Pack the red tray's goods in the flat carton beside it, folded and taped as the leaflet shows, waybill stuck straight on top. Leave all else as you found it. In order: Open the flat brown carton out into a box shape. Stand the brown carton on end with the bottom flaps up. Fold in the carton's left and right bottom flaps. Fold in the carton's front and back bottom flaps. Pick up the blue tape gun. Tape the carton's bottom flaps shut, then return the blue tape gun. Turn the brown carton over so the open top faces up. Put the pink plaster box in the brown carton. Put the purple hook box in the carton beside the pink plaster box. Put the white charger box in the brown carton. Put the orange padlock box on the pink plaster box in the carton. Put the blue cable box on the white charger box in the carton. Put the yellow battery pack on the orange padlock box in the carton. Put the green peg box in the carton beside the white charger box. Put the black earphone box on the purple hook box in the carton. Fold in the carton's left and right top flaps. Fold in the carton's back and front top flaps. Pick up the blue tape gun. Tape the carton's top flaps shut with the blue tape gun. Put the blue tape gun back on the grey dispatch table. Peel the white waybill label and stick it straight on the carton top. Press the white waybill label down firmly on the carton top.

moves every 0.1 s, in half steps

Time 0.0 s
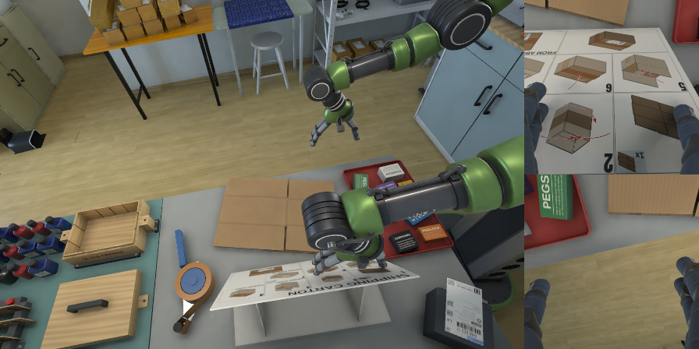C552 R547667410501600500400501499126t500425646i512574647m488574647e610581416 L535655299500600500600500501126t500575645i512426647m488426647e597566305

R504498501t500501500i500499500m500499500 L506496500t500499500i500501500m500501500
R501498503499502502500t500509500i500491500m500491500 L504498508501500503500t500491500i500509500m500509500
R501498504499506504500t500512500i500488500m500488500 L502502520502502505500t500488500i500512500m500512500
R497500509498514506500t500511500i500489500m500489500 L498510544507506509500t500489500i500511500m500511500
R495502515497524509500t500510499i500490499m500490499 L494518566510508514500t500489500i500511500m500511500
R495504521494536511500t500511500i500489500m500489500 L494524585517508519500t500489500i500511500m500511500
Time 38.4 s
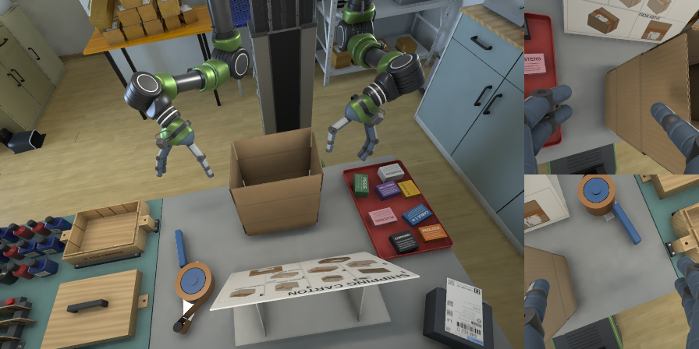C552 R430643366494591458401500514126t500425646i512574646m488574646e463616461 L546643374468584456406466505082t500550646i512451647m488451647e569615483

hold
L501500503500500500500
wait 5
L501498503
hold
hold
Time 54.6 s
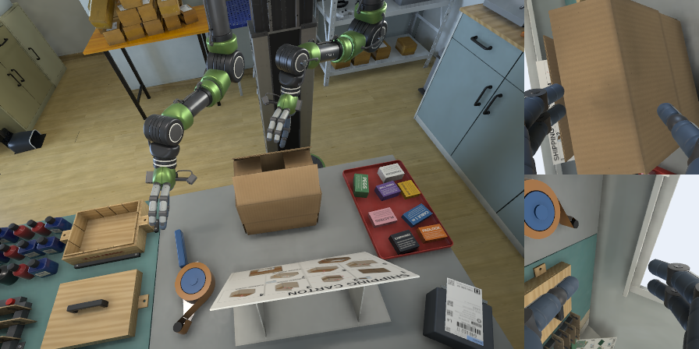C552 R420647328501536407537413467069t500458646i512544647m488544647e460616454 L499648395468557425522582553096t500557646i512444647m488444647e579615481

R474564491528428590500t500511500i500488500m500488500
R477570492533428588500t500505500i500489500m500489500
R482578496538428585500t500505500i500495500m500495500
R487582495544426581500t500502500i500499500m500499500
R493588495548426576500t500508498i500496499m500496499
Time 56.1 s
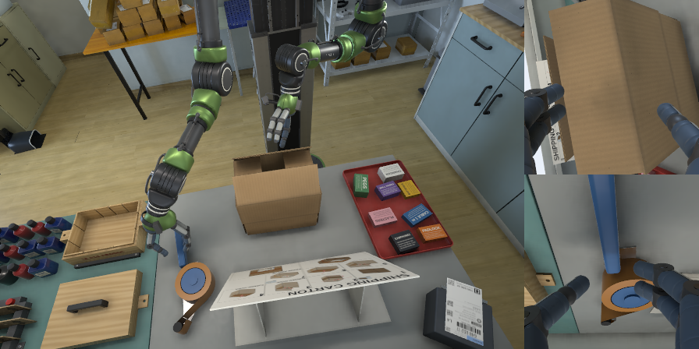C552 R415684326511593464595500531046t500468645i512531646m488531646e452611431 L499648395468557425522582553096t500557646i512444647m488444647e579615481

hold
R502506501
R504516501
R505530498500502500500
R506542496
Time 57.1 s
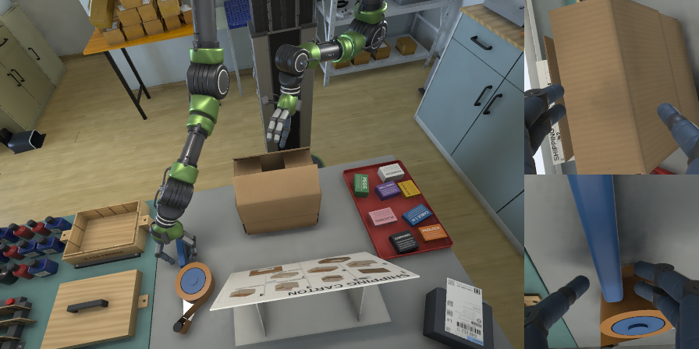C552 R416698324511593464596500529046t500468645i512531646m488531646e451609424 L499648395468557425522582553096t500557646i512444647m488444647e579615481

R502516501t500504500i500496500m500496500
Rt500505500m500495500
R502502501i500496500
Rt500505500i500496500m500495500
Rt500504500i500496500m500496500
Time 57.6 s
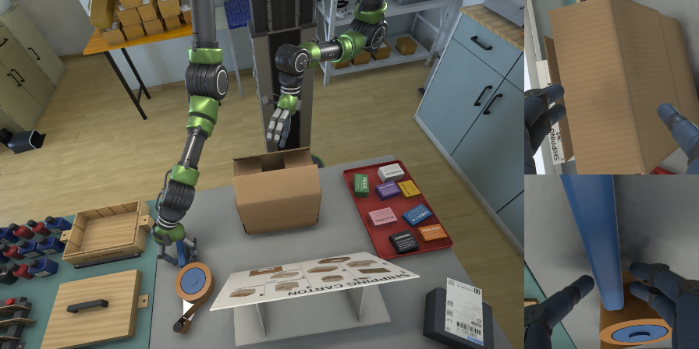C552 R416699324511593464596500529035t500474645i512526646m488525646e450608422 L499648395468557425522582553096t500557646i512444647m488444647e579615481

Rt500504500i500496500m500496500
Rt500504500i500496500m500496500
Rt500504500i500496500m500496500
Rt500504500i500496500m500496500
Rt500504500i500496500m500496500
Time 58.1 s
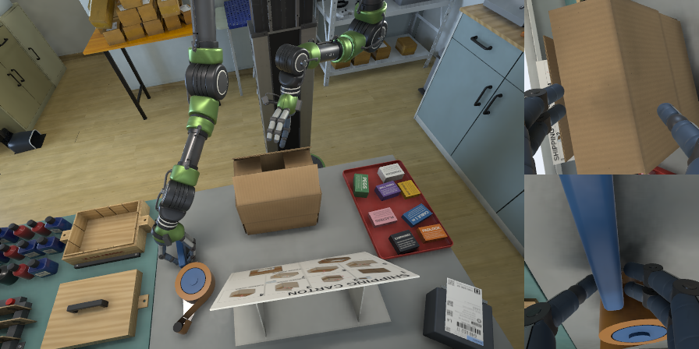C552 R416700324511593464596500529023t500480645i512520646m488520646e450608422 L499648395468557425522582553096t500557646i512444647m488444647e579615481

Rt500504500i500496500m500496500
Rt500499500i500496500m500496500
Rt500499500i500496500m500499500
Ri500496500m500501500
Rt500507498i500496499m500495499
Rt500520492i500487495m500485495
Rt500531484i500478489m500476489
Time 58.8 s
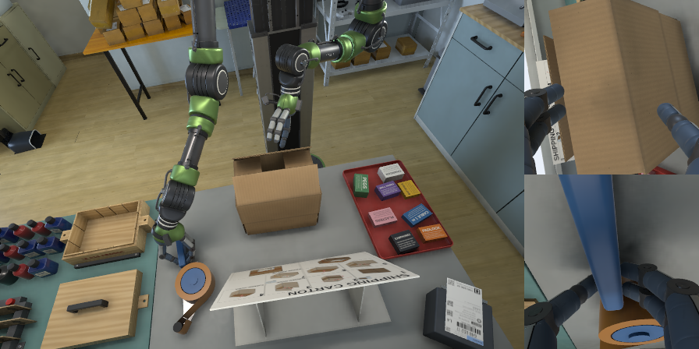C552 R417700324511593464596500529018t500482645i512516646m488516646e450608422 L499648395468557425522582553096t500557646i512444647m488444647e579615481

Rt500532482i500475488m500475488
Ri500475488m500474488
R502490501504502495500m500474488
R503482497508506490500
R505468493515510480500
R510456489523516470500
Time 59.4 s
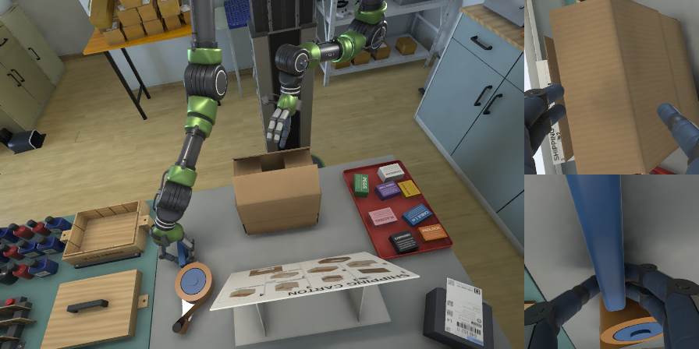C552 R417698323515593468596494526015t500484644i512516646m488517647e449607420 L499648395468557425522582553096t500557646i512444647m488444647e579615481

R522446486528524461500t500529484i500474487m500472486
R533442484528532455500
R546444482527542452500
R554446479525550452500
R559452476522556450500
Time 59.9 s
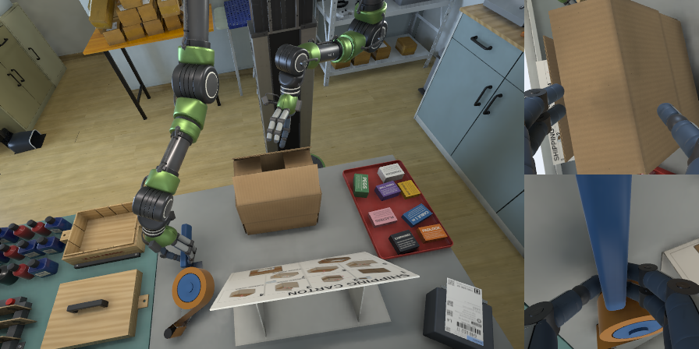C552 R424688320536591479593463499015t500484643i512516646m488517647e445600409 L499648395468557425522582553096t500557646i512444647m488444647e580615481

R558456474517560451500t500528486
R558460474511562451500
R557464471508564454500
R555468470503564454500
R551468469500564458500
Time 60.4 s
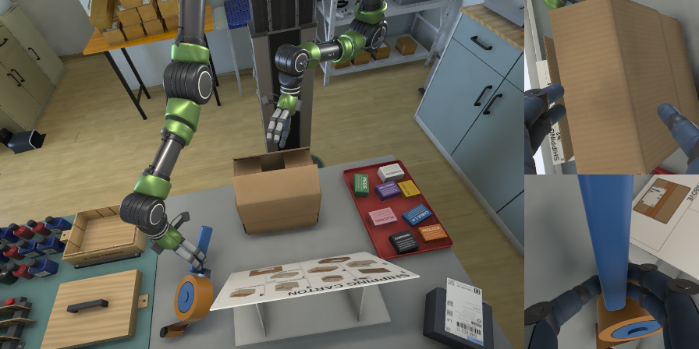C552 R436681313553578465566437459015t500484643i512516646m488517647e444596403 L499648395468557425522582553096t500557646i512444647m488444647e580615481

R545460473496562463500
R538446477496560469500
R526424486495552479500
R515404494494548485500
R508392503494544492500
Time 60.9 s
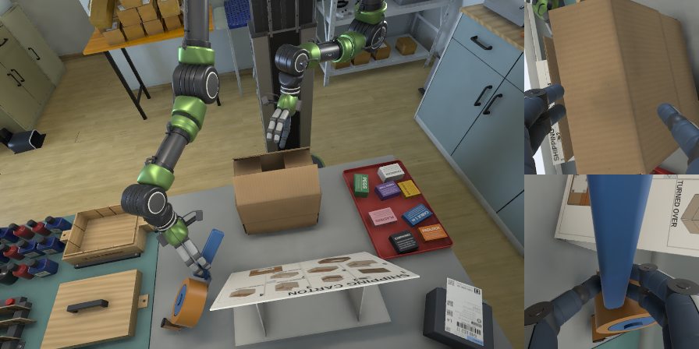C552 R443669308548567443531426440015t500484644i512516646m488516647e447602411 L499648395468557425522582553096t500557646i512444647m488444647e580615481

R504392508494548494500
R504410508495556496500
R504430508495566496500
R506454506496576499500
R509470505498578499500
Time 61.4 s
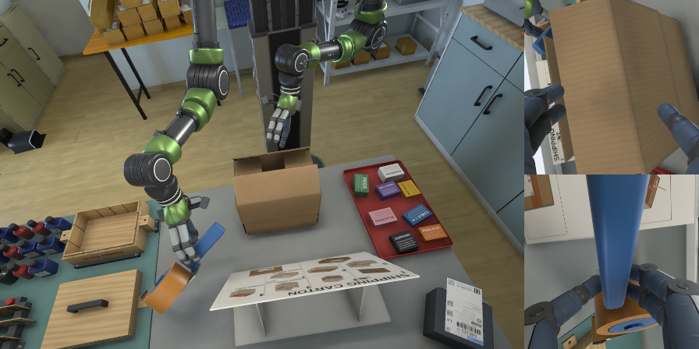C552 R443652308522564427502425434015t500484644i512516646m488516647e452608422 L499648395468557425522582553096t500557646i512444647m488444647e580615481

R507482505497568501500
R505488504497550501500
R503492503497530501500
R501494503 L501498503
hold
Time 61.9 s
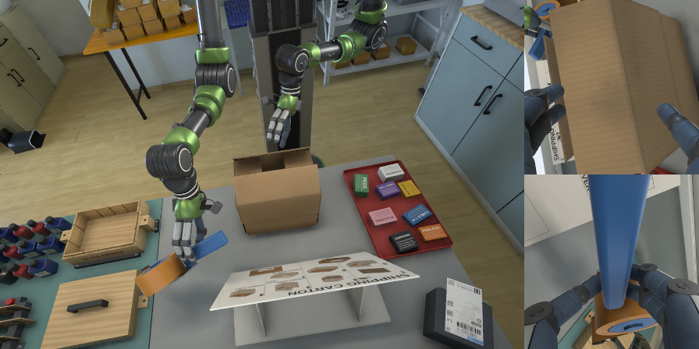C552 R443650308496564423479424438015t500484644i512516646m488516647e456609425 L499648395468557425522582553096t500557646i512444647m488444647e580615481

Rt500527486i500473486m500472485
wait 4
R503494503
hold
hold
R502482505 Lt500495500i500504500m500504500
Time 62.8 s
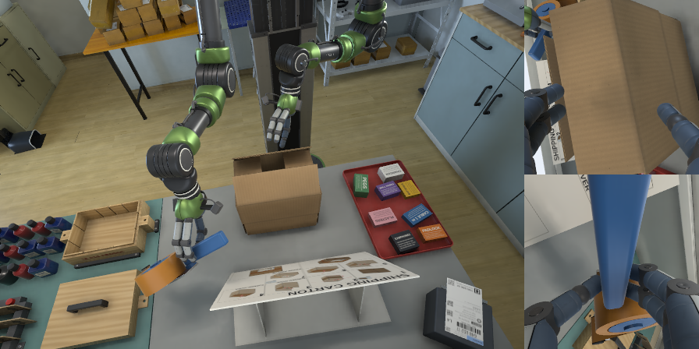C552 R443650308496564423479424438015t500484644i512516646m488516647e456610425 L499648395468557425522582553096t500557646i512444647m488444647e580615481

R502464505
R501440504 Li500504500
R501424503 Lt500497500
R501426503 Lt500488500i500509500m500509500
R501438503 Lt500497500i500502500m500502500
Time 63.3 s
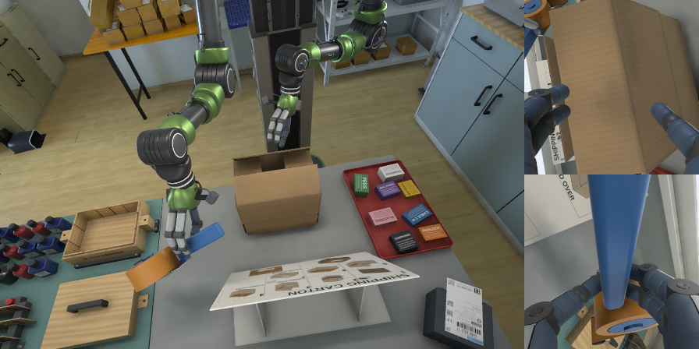C552 R443639308496564423479424438015t500484644i512516646m488516647e456609424 L499648395468557425522582553079t500547646i512451647m488451647e580615481

R501460503 Lt500489500i500509500m500509500
Rt500527487m500472484 Lt500506500i500498500m500497500
hold
hold
hold
hold
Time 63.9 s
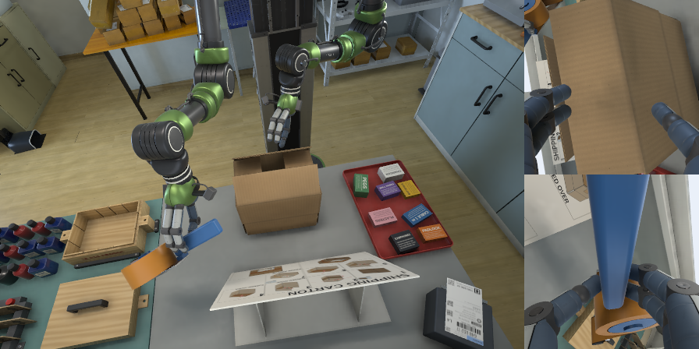C552 R443635308496564423479424438015t500484644i512516646m488516647e455609423 L499648395468557425522582553084t500552646i512450647m488450647e580615481

R503496503499500504500 Li500499500
hold
L503498503
hold
hold
B498500495
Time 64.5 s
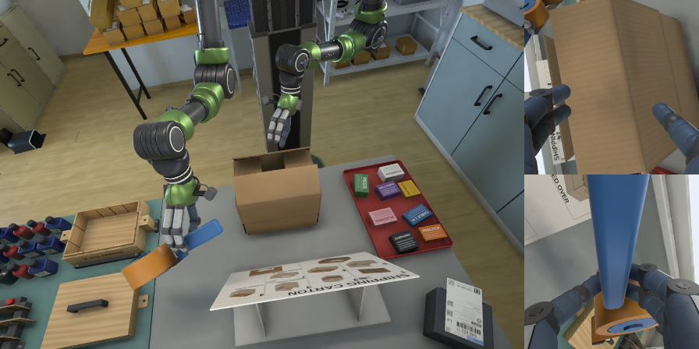C552 R443635308495564423480424438015t500484644i512516646m488516647e456609423 L499648395468557425522582553085t500552646i512450647m488450647e580615481

B491499482
B481499465
B473499450
B469499441
B469499440
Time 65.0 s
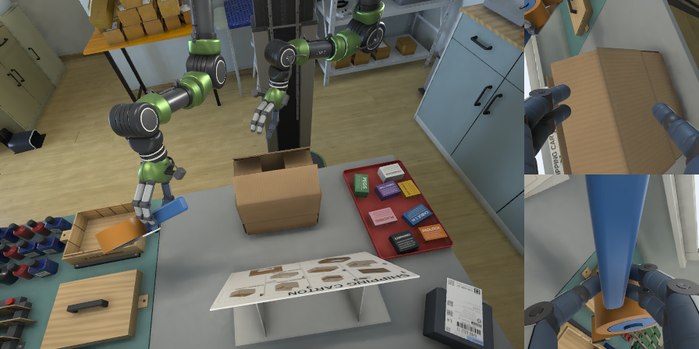C552 R417635330484564425471424441015t500484644i512516646m488516647e446609443 L484648409457557430530582549085t500552646i512450647m488450647e577615482

B472499447
R506498496 B479499460
Rt500527488i500472486m500472484 B489500477
hold
hold
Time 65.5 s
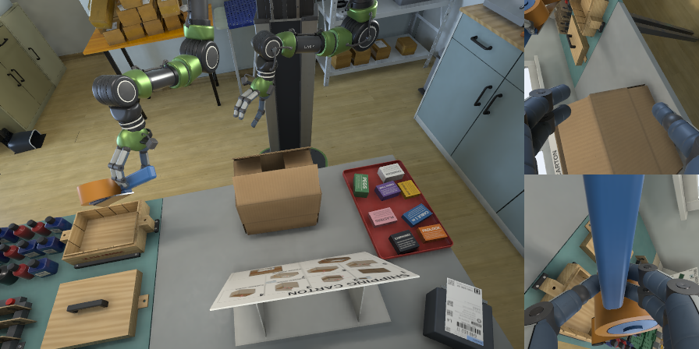C552 R397635354475564427464424446015t500483644i512516646m488515646e439609460 L474648423449557436536582545085t500552646i512450647m488450647e574615484

hold
hold
hold
hold
hold
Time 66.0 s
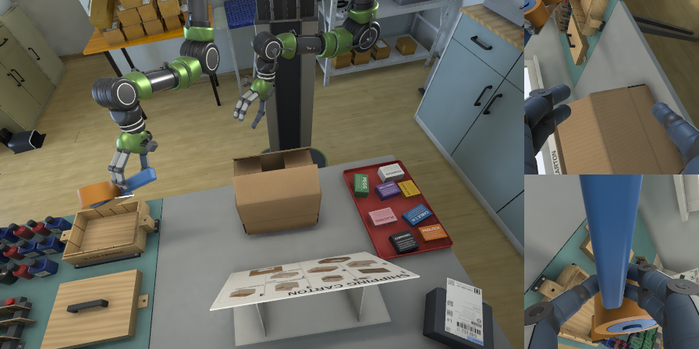C552 R397635353475564427464424446015t500483645i512515646m488515646e439609460 L474648422449557436536582545085t500552646i512450647m488450647e574615483

hold
hold
hold
hold
hold
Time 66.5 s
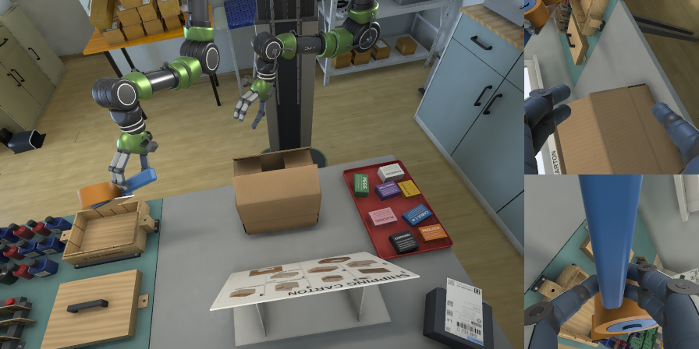C552 R397636352475564427464424446015t500483645i512515646m488515646e439609460 L474648421449557436535582545085t500552646i512450647m488450647e574615483

R513488506498504495500 L508494490504496506500
R526482509494510487500 L514490473512492515500
R548470515486520472500 L522484444524484528500
R566462519483526458500 L531478422535478540500
R581452524477532445500 L539470401542472550500
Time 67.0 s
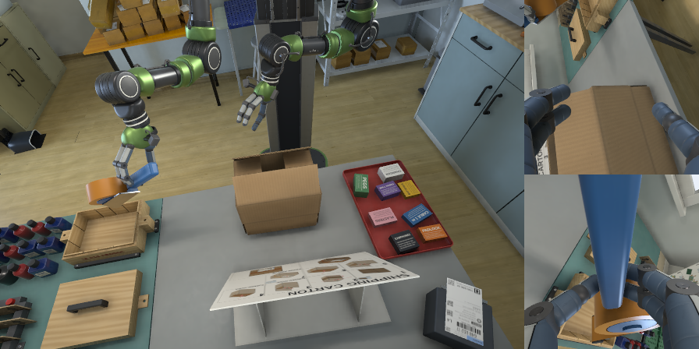C552 R403632354477563426449428454015t500483645i512515646m488515646e441610463 L476646414447558439522579557085t500552646i512450647m488450647e573615485

R590446527476532436500 L543466390546468556500
R596442529473530431500 L545464382549464559500
R596442529472528429500 L546462380551464560500
R596442529472524429500 L546462379551464560500
R596444529472520429500 L546462380549466559500
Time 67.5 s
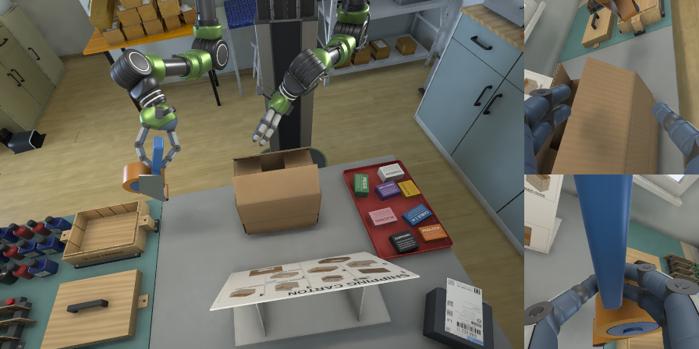C552 R422621359489557419413456480015t500482645i512515646m488514645e446614474 L484639390437555445476554581085t500552646i512450647m488450647e565616481

R591446530470516433500 L544466386548466557500
R586450528471512437500 L541468396543468553500
R568458524475508449500t500529486i500474486m500474486 L535474417535474544500
R549468517483504462500 L527480442525482532500
R528480512488502479500 L516488465515490518500
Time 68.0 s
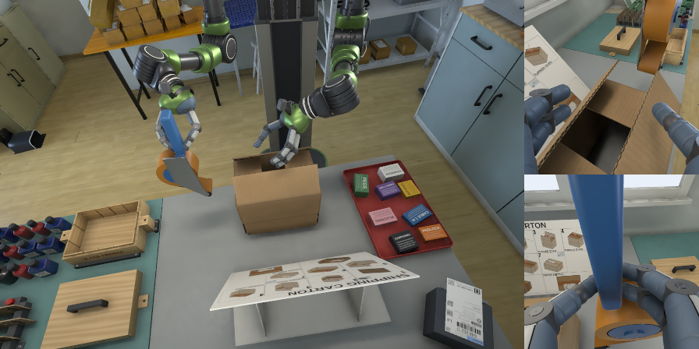C552 R438612363503543410400493493015t500482645i512514646m488514645e452615487 L492634370430548447447515584085t500552646i512450647m488450647e561615468

hold
R505496504497500497500 L501496496501498503500
hold
hold
hold
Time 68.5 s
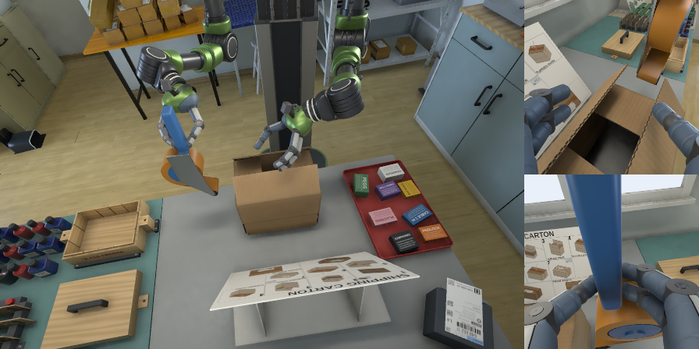C552 R440611364505541409400498494015t500482645i512514646m488514645e452616489 L492633368430547447445511583085t500552646i512450647m488450647e561615467

hold
R504504506500496500500 L503510503
R508512507501492498500 L503522503
R512524508501488498500 L504540506
R518534508501486498500 L504554506502498501500
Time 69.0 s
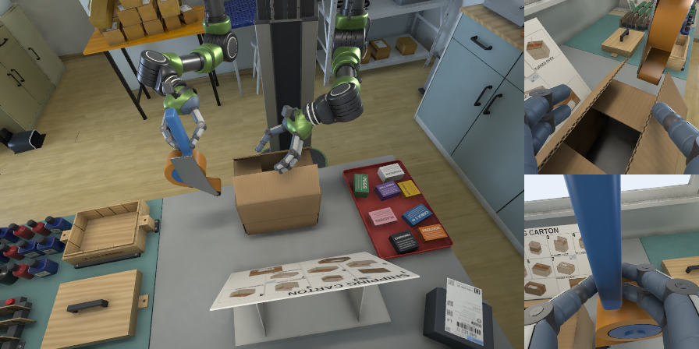C552 R441614364509541409401499489015t500482645i512514646m488514645e452616489 L493637368430547447445511583085t500552646i512450647m488450647e561615467

R522534510501488496500 L506562508
R525530509501492496500 L504564508
R523522506501494496500 L503562510
R521518505 L501558509502500501500t500498500i500501500m500502500
R520510505501498498500 L501552509t500494500i500504500m500505500
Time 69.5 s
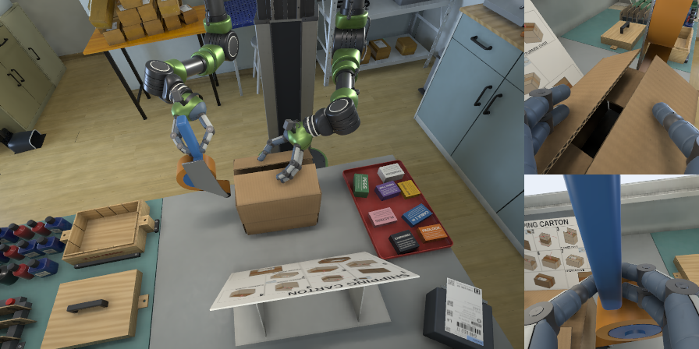C552 R446620365515542410401501484015t500482645i512514646m488514645e453616490 L493649369429547447444510583085t500552646i512450647m488448647e561615468

R516504503 L502546507503500503500t500490500i500507500m500508500
R512500502 L501538504506500502500i500506500
Rt500530485m500475487 L501530503t500496500i500502500m500505500
R504498501 L501522503504500499500t500499500i500498500m500503500
Lt500502500i500497500
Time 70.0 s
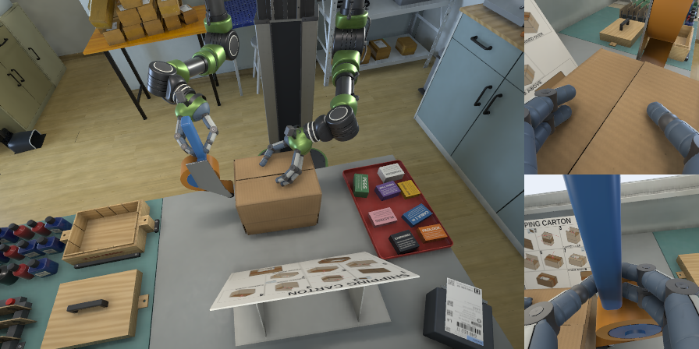C552 R448621365515542411401502484015t500482645i512514646m488514645e453616491 L493653369429546447444508582076t500546646i512455647m488451646e561615468

Lt500503500i500497500m500501501
Li500497500
Lt500503500m500500501
hold
R502498501499500497500 Lt500504500
R504498501501502492500 Li500499500m500499500
R508498503502502482500
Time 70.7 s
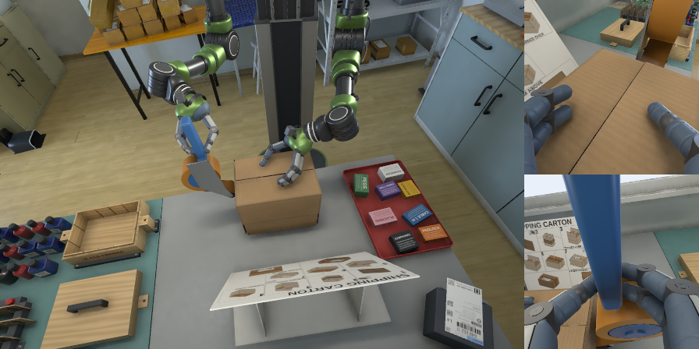C552 R448621365516542411401505484015t500482645i512514646m488514645e453616491 L493653369429546447444508582078t500547646i512451647m488451646e561615468

R514496503506502470500
R516498503507500462500
R520496505506500458500
R518494504505500461500t500531484i500477488
R516488503505500468500
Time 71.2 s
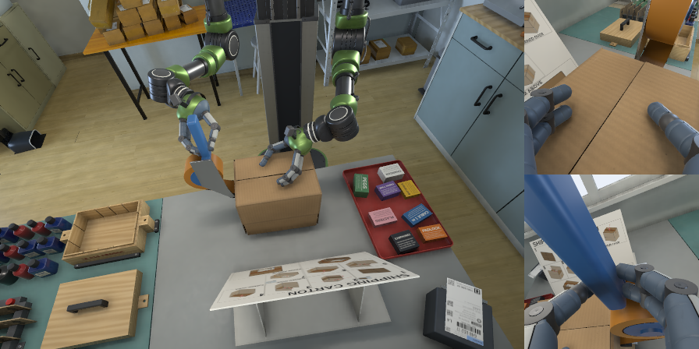C552 R451620366525540412405528486016t500481646i512512644m488517645e453616491 L493653369429546447444508582079t500547646i512451647m488451646e561615468

R514478503504500476500i500479490
R510464501502500482500
R510454501
R509450503
R516452503499500496500
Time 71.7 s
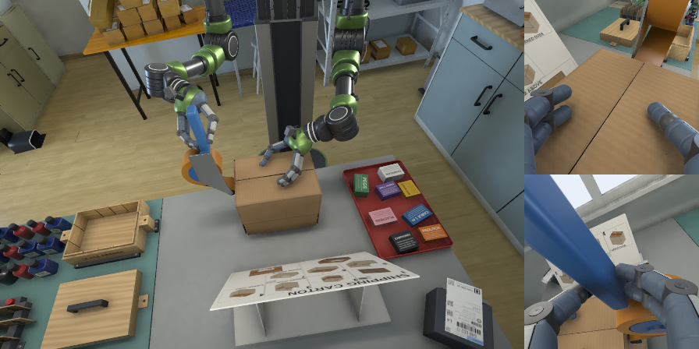C552 R452613366527540412407534486017t500481646i512512644m488519645e453616490 L493653369429546447444508582079t500547646i512451647m488451646e561615468

R521458505497500501500i500480490m500469486
R532464507498500506500
R540472507498500512500
R548478508497500516500
R550484509496500518500
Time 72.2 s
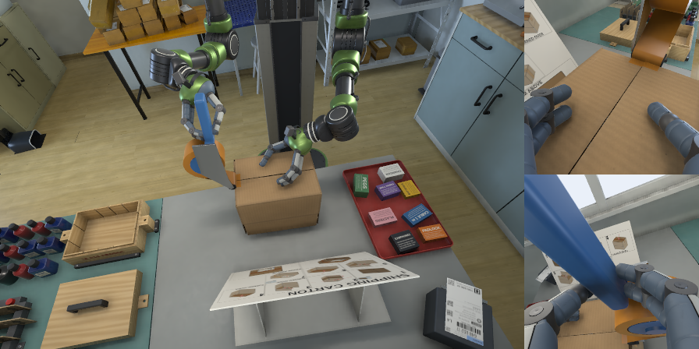C552 R458607367523541412404523486017t500481646i512512644m488518645e454616491 L493653369429546447444508582079t500547646i512451647m488451646e561615468

R552490508497500520500
R552492508497500522500
R552496508496500524500
R552498508496502524500
R552500508496502524500
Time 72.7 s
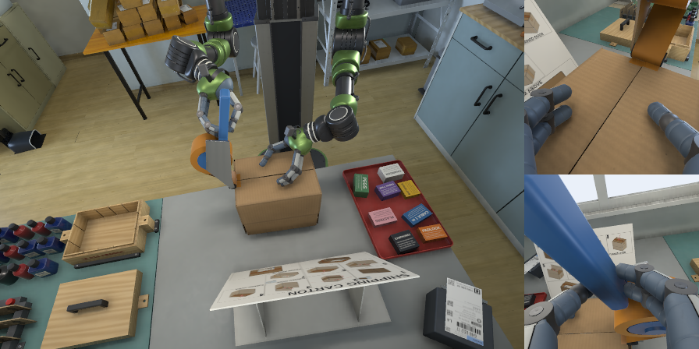C552 R467606368514542410401504487017t500481646i512512644m488518645e454616494 L493653369429546447444508582079t500547646i512451647m488451646e561615468

R552500508496502524500t500532483i500481491m500471487
R553502506496502524500
R553502506497502522500
R556504505497502522500
R556506505497502520500
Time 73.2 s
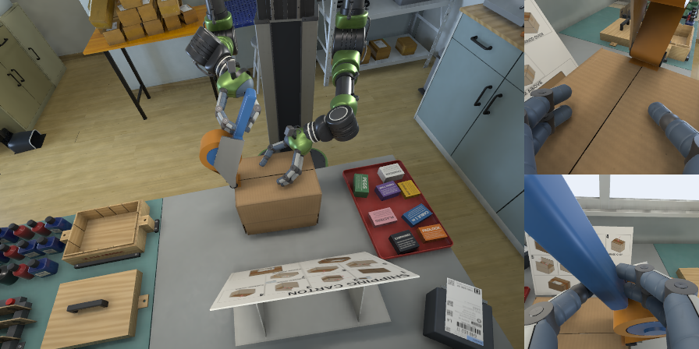C552 R477607368504541409402485488017t500481646i512512644m488518645e454616496 L493653369429546447444508582080t500548646i512451647m488451646e561615468

R556506505497502520500
R556508503498502518500
R554508502497502514500 Lt500502500i500498500m500499501
R552504503499502510500
R547502504498500506500 Lt500503500m500498501
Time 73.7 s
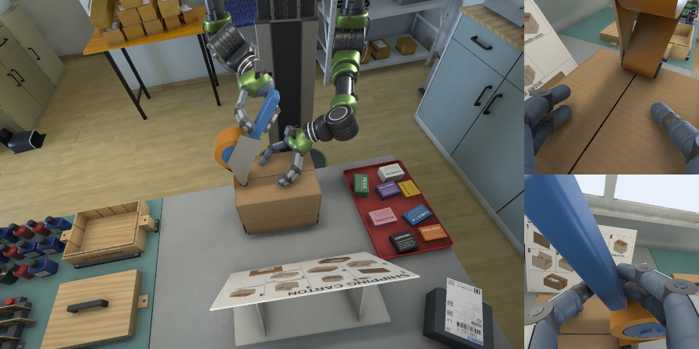C552 R488608369498540409404473490016t500481645i512512645m488517645e453616495 L493653370429546447444509582083t500550646i512450647m488451646e561615468

R537500504499500504500
R525500502 Lt500503500
hold
Lm500497501
R502502501
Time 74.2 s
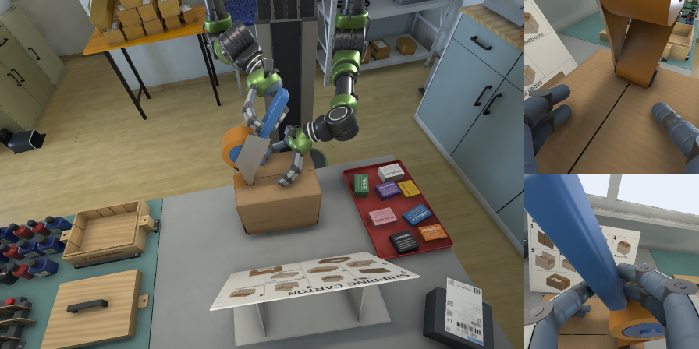C552 R492608369497540408405471491016t500482645i512513645m488517645e454616494 L493653370429546447444509582085t500552646i512449647m488450647e561615468

Rt500532482m500472488 Lt500502499
hold
L501508503t500507499i500495499m500492499
L501502503504500501500t500509500i500494500m500490500
L500496506502498501500t500509500m500489499
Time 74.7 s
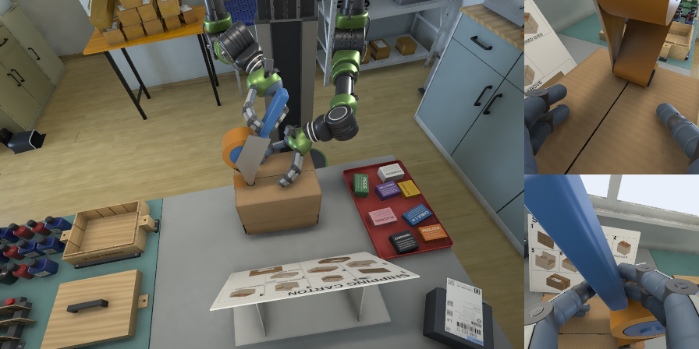C552 R492608369497540408405471491016t500482645i512513645m488518645e454616494 L493653370429546447444509583095t500558645i512445647m488446647e561615468

L495486520497492503500t500507500m500489499
L487478538492484506500m500495499
L478478569483474511500t500499500m500502500
L472486594480464516500t500496500m500504500
L473498603478462520500
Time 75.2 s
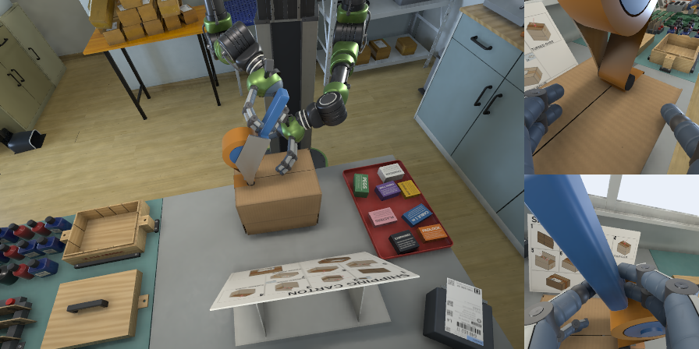C552 R492608369497540408405471491016t500482645i512513645m488518645e454616494 L489651380436537433431511572100t500560645i512444647m488441646e565616483

L478510594483464519500
R504502501 L486524569488472517500m500501500
R511502500 L493534544494482513500
R525502500 L498532525497490508500
R541500504 L498526512
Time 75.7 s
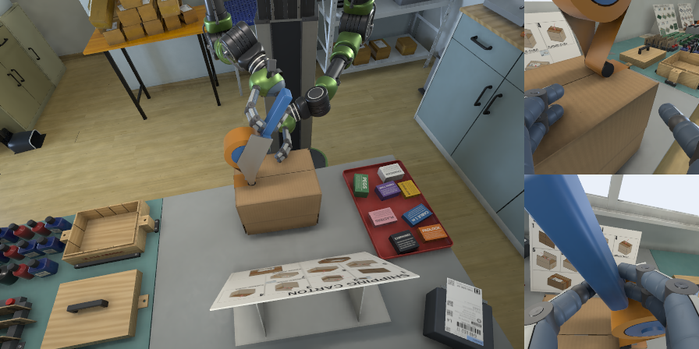C552 R494608369497540408405471491016t500482645i512513645m488518645e454616494 L487654391445526421420509559099t500559645i512444647m488442646e574613496

R559500506 L499518508501498503500
R573500509 Lm500502501
R582500507 Lm500503501
R585500506 Lm500504501
R585500506
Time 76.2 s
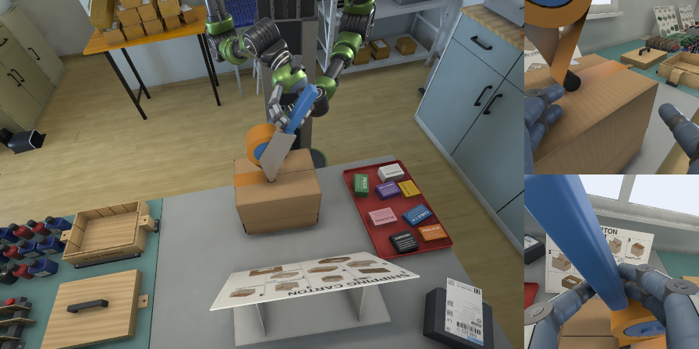C552 R509608371496540408405471491016t500482645i512513645m488518646e456616489 L487655392445524420420511558099t500559645i512444647m488441646e574613496

R585500506 Lm500505501
R584500508
R584500508
R584500508 Lm500505501
R584502508
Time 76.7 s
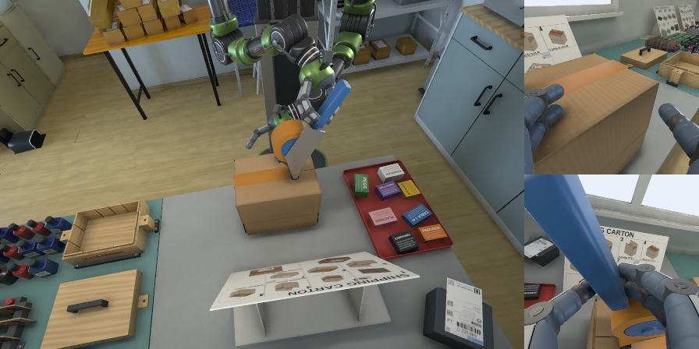C552 R527608372496540408405470491016t500482645i512513645m488518646e461615483 L487655392445524420420511558099t500559645i512444647m488441646e574613496

R584502508 Lm500506501
R581502509
R581504509501500504500 Lm500506501
R580508509499500515500
R578514508498500529500 Lm500507501
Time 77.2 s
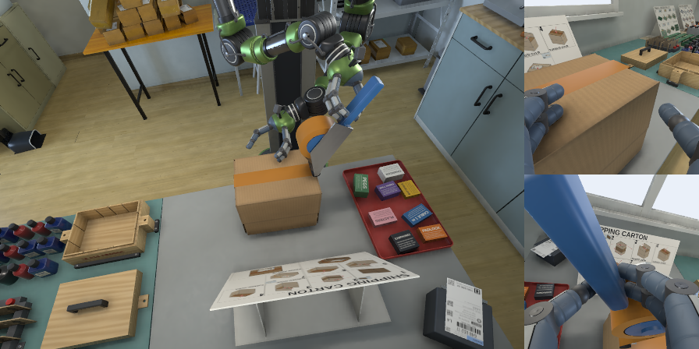C552 R544610374494539408407465491016t500483644i512514645m488517646e470613478 L487655392445524420419511558099t500559645i512444647m488442646e574613496

R576520507496498543500
R574518507492498552500t500529484i500475488
R571520508492498559500
R569524509493500557500
R567530508494500553500
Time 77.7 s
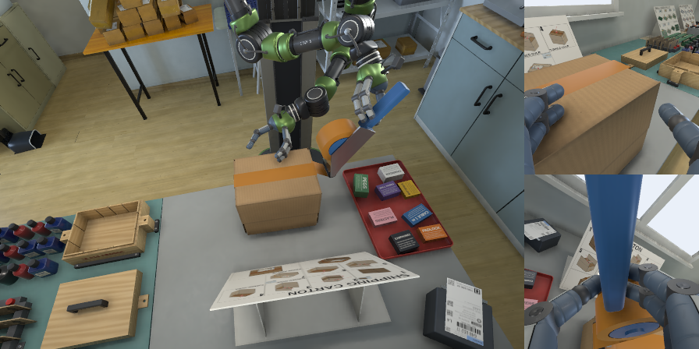C552 R558615375481531407426433493015t500484643i512517646m488516646e484608472 L487655392445524420419511558098t500559645i512444647m488443646e574613496

R564538505496500547500
R556544503496502541500
R545550499498504537500 Lm500507501
R535552497498504531500
R522544497498504523500
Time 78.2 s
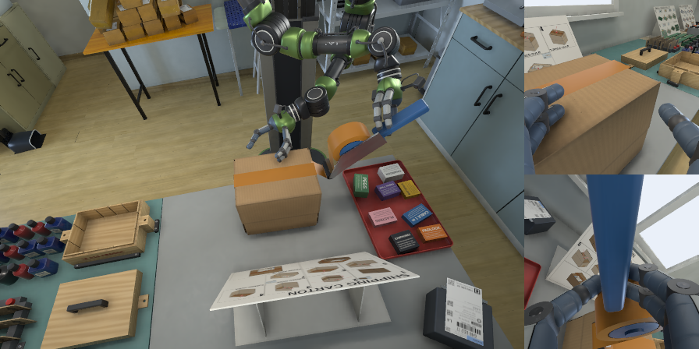C552 R569625374472522407446416496015t500484644i512517646m488516646e498601468 L487655392445524420419511558098t500559645i512444647m488443646e574613496

R511534498499502516500t500528485i500473486
R504520499
hold
hold
hold
hold
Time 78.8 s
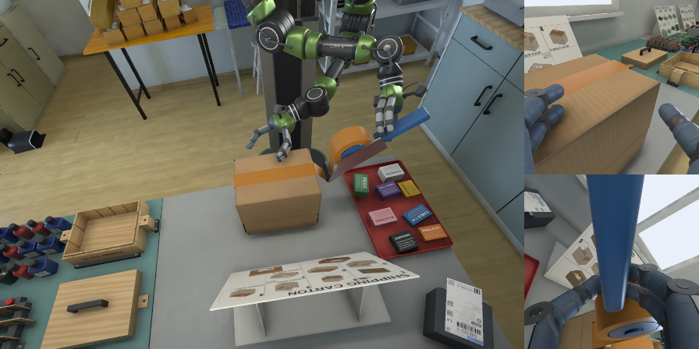C552 R570628374470520407450413497015t500484644i512516646m488516646e502598467 L487655392445524420419511558098t500559645i512444647m488443646e574613496

hold
R498496499501500504500
R494498498
Lm500506502
hold
Rt500528486m500473486
hold
